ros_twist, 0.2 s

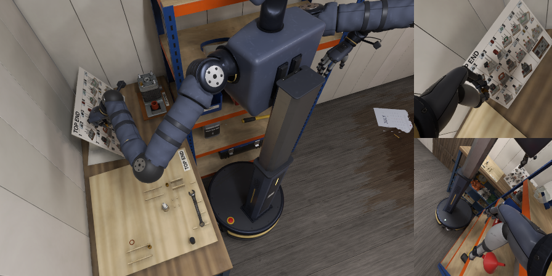R 17 -466 242, 0 0 -100, 13 99 0, 96, tips 15 -12 123, 21 106 124, 4 106 125, -13 107 122, -28 104 102. L 385 540 247, 0 0 -100, -76 -65 0, 3, tips 16 -38 124, 24 -55 126, 5 -55 125, -10 -43 56, -22 -42 51. Base. Camera -430 560 1135, 47 -30 -83, -59 -81 -4

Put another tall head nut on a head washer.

right_twist: {linear: {x: 0.000, y: 0.000, z: 0.000}, angular: {x: 0.00, y: 0.00, z: 0.00}}
right_gripper: {position: 0.096}
right_thumb: {thumb_x: 0.000, thumb_y: 0.000, thumb_z: 0.000}
right_index: {index_x: 0.000, index_y: 0.000, index_z: 0.000}
right_middle: {middle_x: 0.000, middle_y: 0.000, middle_z: 0.000}
right_ring: {ring_x: 0.000, ring_y: 0.000, ring_z: 0.000}
right_little: {little_x: 0.000, little_y: 0.000, little_z: 0.000}
left_twist: {linear: {x: 0.162, y: -0.123, z: 0.084}, angular: {x: -0.01, y: 0.04, z: 0.13}}
left_gripper: {position: 0.000}
left_thumb: {thumb_x: 0.000, thumb_y: 0.000, thumb_z: 0.000}
left_index: {index_x: 0.000, index_y: 0.000, index_z: 0.000}
left_middle: {middle_x: 0.000, middle_y: 0.000, middle_z: 0.000}
left_ring: {ring_x: 0.000, ring_y: 0.000, ring_z: 0.000}
left_little: {little_x: 0.000, little_y: 0.000, little_z: 0.000}
cmd_vel: {linear: {x: 0.000, y: 0.000}, angular: {z: 0.00}}
